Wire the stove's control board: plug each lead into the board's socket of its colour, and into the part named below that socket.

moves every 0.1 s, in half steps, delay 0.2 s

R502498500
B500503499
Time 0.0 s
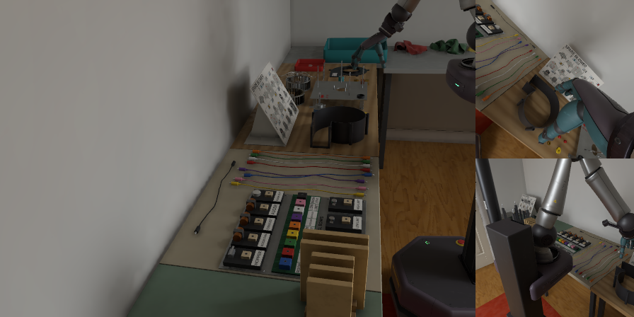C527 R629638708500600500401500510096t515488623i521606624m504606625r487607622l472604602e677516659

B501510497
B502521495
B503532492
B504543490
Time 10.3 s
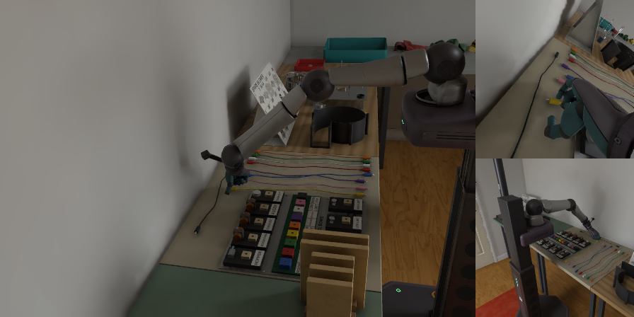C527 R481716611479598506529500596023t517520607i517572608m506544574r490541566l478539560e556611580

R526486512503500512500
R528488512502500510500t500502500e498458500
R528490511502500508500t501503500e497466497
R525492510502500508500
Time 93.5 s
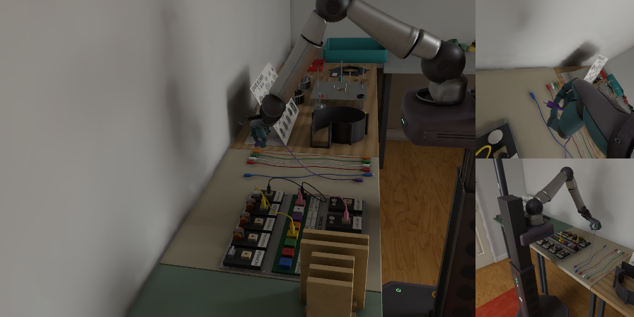C527 R512678617507599512459492591002t517534606i518558608m506545563r490543556l478542551e565553580

R577506332535430466500
R574528339538430470500
R570550352539432474500
R556576380538436480500t501506497i501494497
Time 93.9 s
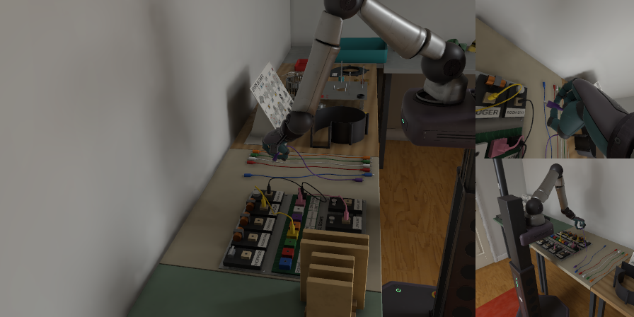C527 R525677588517591537423489563002t518534606i518557607m507545563r490543556l478542551e567547559

R543594409538440486500t501504499i501496499
R531604443535446491500t500503499m500500501
R520600464530452495500i501496499r500500501l501500501
R512588482520468497500m500500502
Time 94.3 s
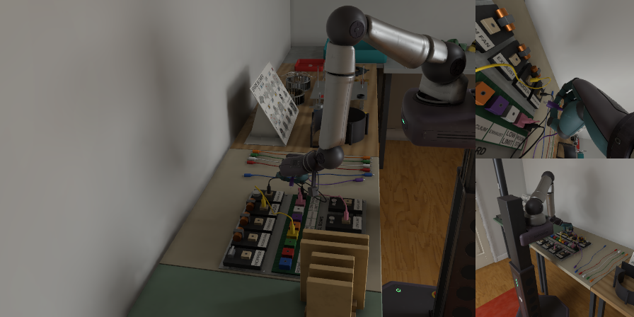C527 R534690568508577563404489526002t518534606i518558608m507545563r490543556l478542551e565560537

R506572492512482499500
R504546499
hold
hold
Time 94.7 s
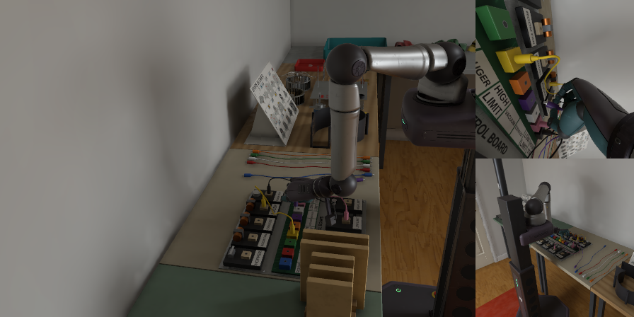C527 R536705565497569572401490506003t517534606i519558608m506545565r490543557l479542552e563580526

hold
hold
R503508495
R506516490
R505522488
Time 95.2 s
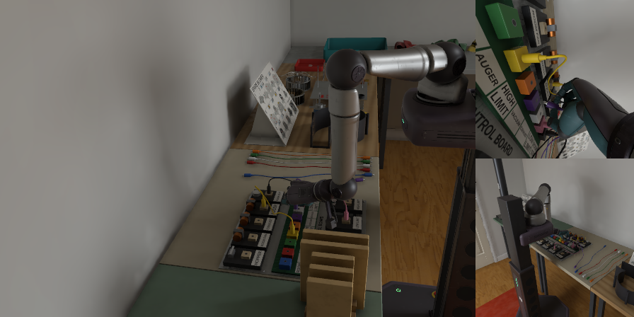C527 R536706565497569573401489506003t517534606i519558608m506545565r490543557l479542552e563583525

R503518489
R502512491
R499504490
R500500484t502504498i500496497
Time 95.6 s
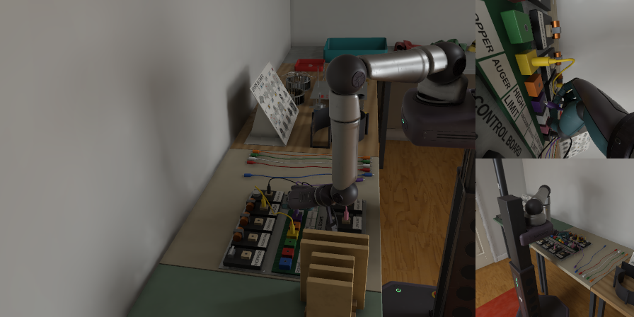C527 R536710563497569573401489506003t517534606i519558608m506545565r490543557l479542552e563586524

R499500480i500495497
R500500484t503505498i501494497m500500499r500500499l500500499
Rt502506498
Rt501507497i501492496m500500498
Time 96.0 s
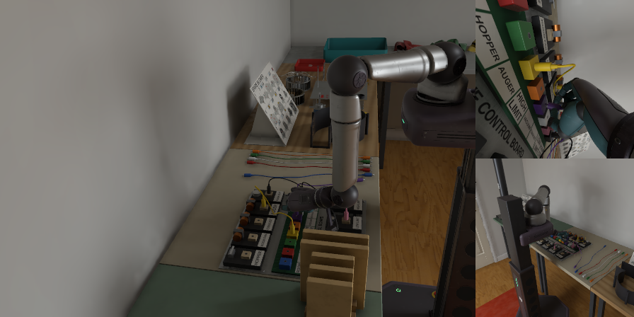C527 R535710561497569573401489506002t517534606i518558608m506545565r490543557l479542552e564587523

Rt501508496
Ri502492496r500501499
Rt502511495i502489495
R502500500t503519489i504482488m500500502r500500501l500500501
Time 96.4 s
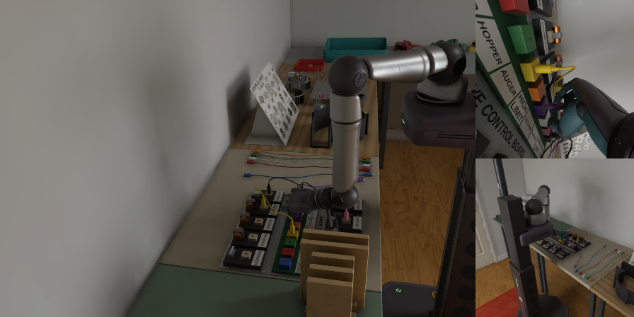C527 R535710560497569573401489506002t517534606i518557608m507545563r490543557l478542551e564587523

Rt504527482i505476481m500500501
R502502500t504527481i506475480r499500500
R502504500m500500499l500500499
R502514500t504527481
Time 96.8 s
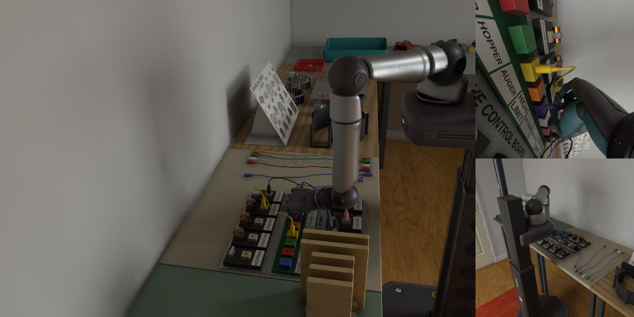C527 R536710560497569573401489506002t517534606i519557608m507545564r490543557l478542552e564587523

R502522500r500500499
R502526500502498500500
R502526500504498499500
R502522500498500499500
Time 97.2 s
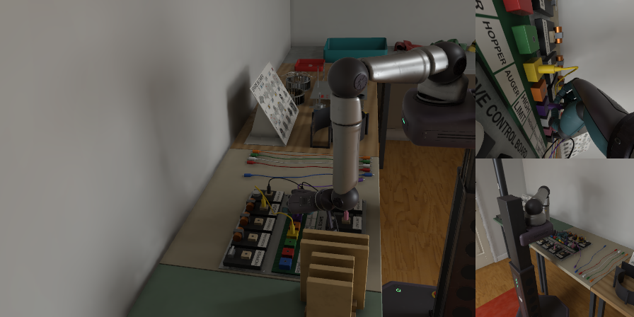C527 R536711560497569573401489506001t515535606i518558609m507545563r489543556l478542551e564588523

R500514502490500501500
R500514502492500500500
R502512500500500498500
R502508500
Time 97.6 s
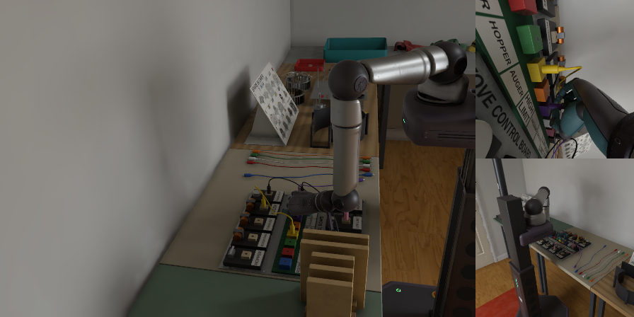C527 R536712560496570572401489506001t514536606i518558609m507545563r490543556l478542551e564590523

R502504500
R500502500
R500500502
hold
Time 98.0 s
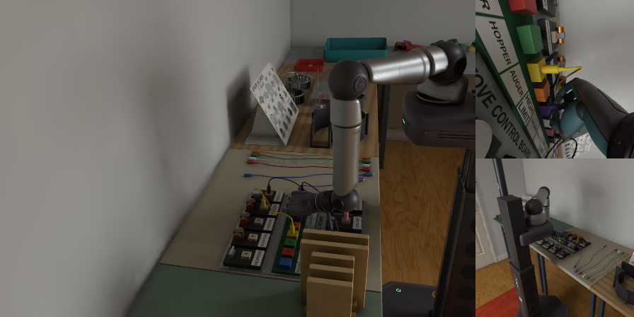C527 R536712560497569572401489506001t514536606i518558609m507545563r490543556l478542551e564590523

hold
R502500501500500502500
R502502501501500504500
R502506501
R502510501
R502514501
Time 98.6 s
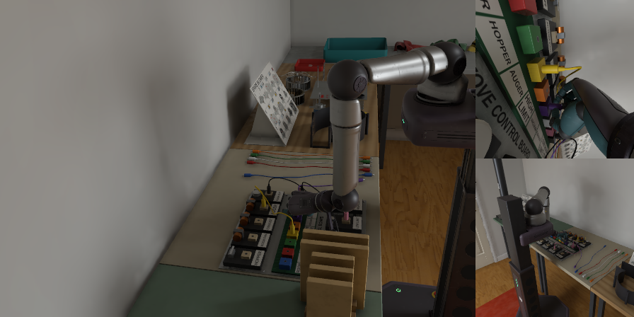C527 R536712560496569573401489505001t514536606i518558609m507545563r490543556l478542551e564590523

R502518501
R502518500502500500500
R502518500504500499500e507522486
R500518502498500499500e503514495
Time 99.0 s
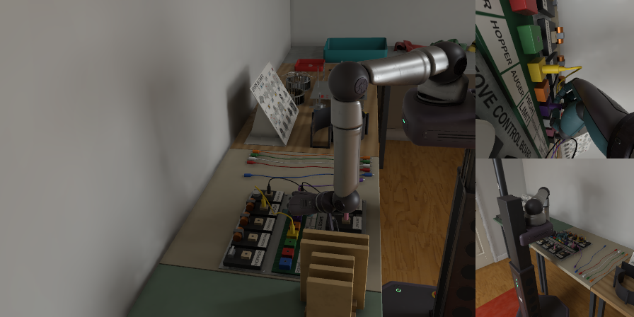C527 R536712560495568573401487505001t514536606i518558609m507545563r490543556l478542551e564591522

R501516504492500500500
R501510504494500500500
R500504502500500498500
R500502502
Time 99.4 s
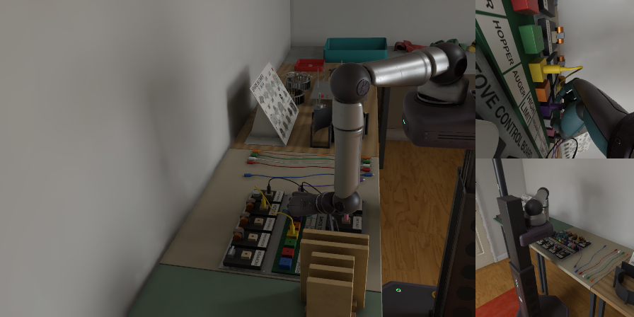C527 R536713560495569573401487506001t512536605i518558609m507545563r490543556l478542551e564591522

R500500502i507473478
hold
hold
hold
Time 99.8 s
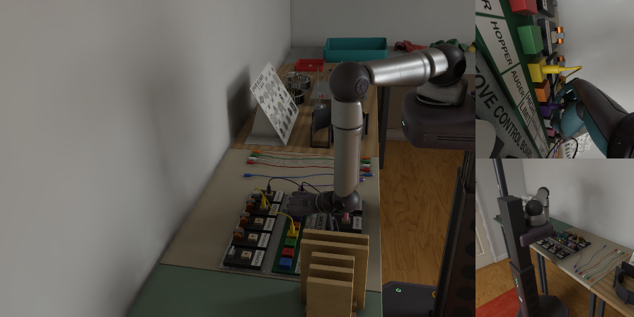C527 R536713560496569572401488506001t513536605i518558609m507545563r490543556l478542551e564590522

R502502501t507519489i505480485m500500502r500499502l501500501
Rt505504497i501495494m500499507r500499504l501499503
Rt504493502i499507498m500500508r501497507l501497506
Rt504491501i499509499r500498508l501498507
R502502501t503490502i499509500m499501505r500499507
Rt501495500i499505500m499500504r500501506
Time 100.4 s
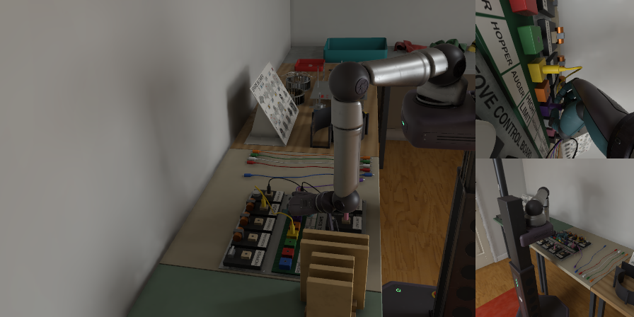C527 R536713559496569572401488506004t516533606i518561607m507544569r490541561l478540555e564590522

Rt500499500i500501500m499500505r500500504l500500501
R501498504i500499500m500500505r500500503l500500501
R501480498m500499505
R503458489500498500500
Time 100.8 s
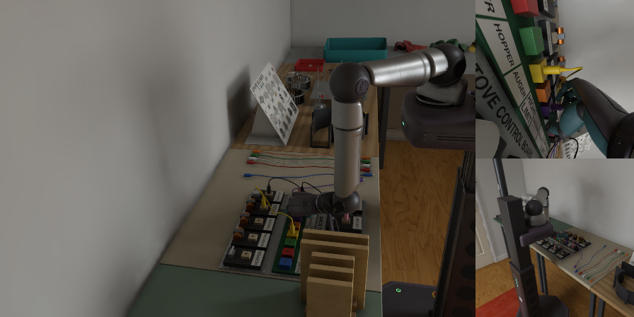C527 R536713559496569572401488506014t518526607i517568607m506544573r490540567l479539559e564591521

R506434482492492500500
R509416479484482500500m500500499r500500499
R515398488473470501500m500501497r500500498
R523388502467462498500m500500498
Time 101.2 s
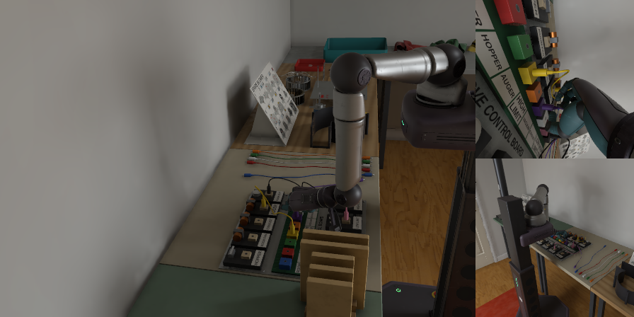C527 R536706557494570571401488503013t517527607i517567608m506543577r490540568l479539560e565585521

R535396532462458497500m500500499
R546412560461458493500e498392622
R554434581463460491500
R554456591466462488500
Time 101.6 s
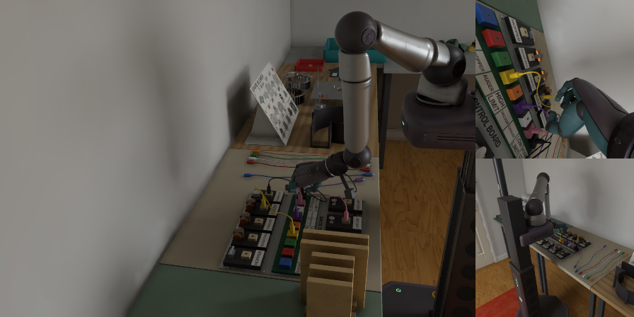C527 R539688558480583553402487483013t517527607i517567608m506543575r490540567l479539560e569562528

R553472596468462488500
R552484600470462487500
R553490602469462485500
R554494606471462483500
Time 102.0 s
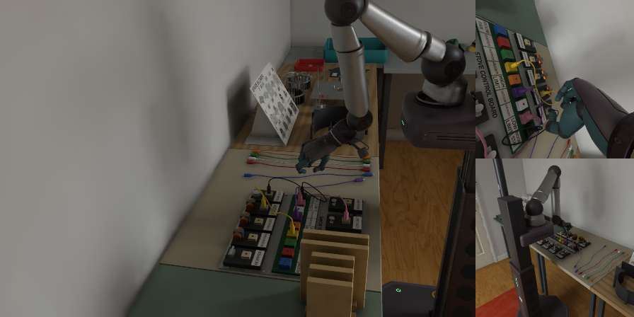C527 R548680572476592530408488463013t517527607i517567608m506543575r490540567l479539560e567550555

R557498611473460482500e521502623
R562502622474454478500e503526586
R572510630474450472500e492550572
R586524633475446465500e485572580
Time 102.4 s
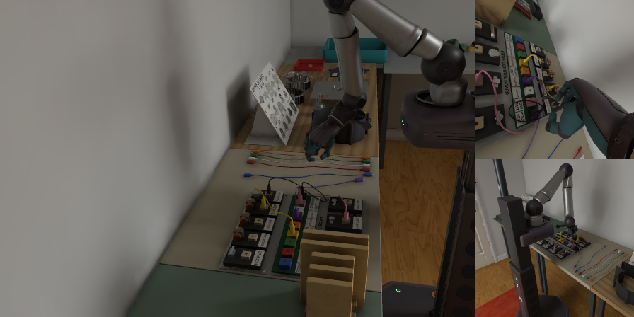C527 R557679589481598508418489445013t517527607i517567608m506543575r490540567l479539560e570547582

R595542630476444463500e483596589
R598566609480444462500e476618576
R591586582484446463500
R576598549489450466500
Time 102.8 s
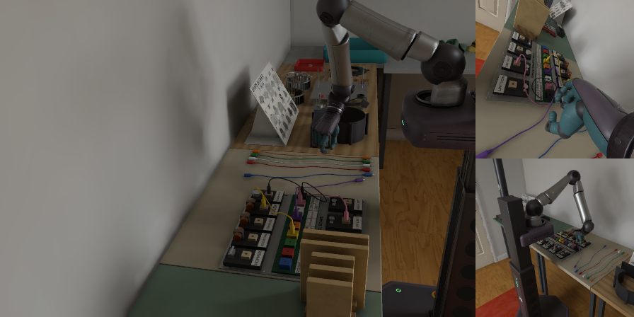C527 R572684611500600490437493422013t517527607i517567608m506543575r490540567l479539560e569558596

R562598525494454469500
R548590508497462474500
R537580501498470478500
R524554496500480485500
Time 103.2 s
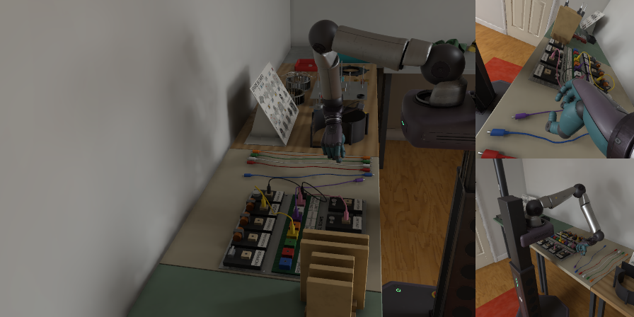C527 R586701620524596487462497408013t517527607i517567608m506543575r490540567l479539560e564581604

R514528497500490494500
hold
hold
hold
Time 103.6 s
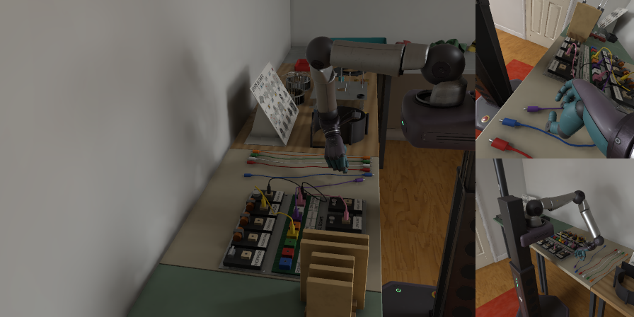C527 R590709620534594490473500404013t517527607i517567608m506543575r490540567l479539560e562593602

hold
hold
hold
R500500498
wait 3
R526522487500456500500
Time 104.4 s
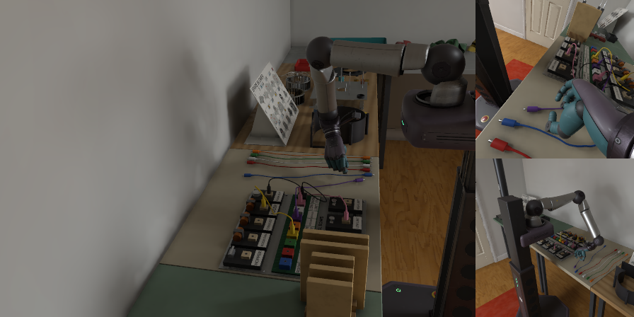C527 R590710620533594490472500404013t517527607i517567608m506543575r490540567l479539560e562593602

R548544479500418500500
R560560483500420500500
R552558493
R535546501500486502500
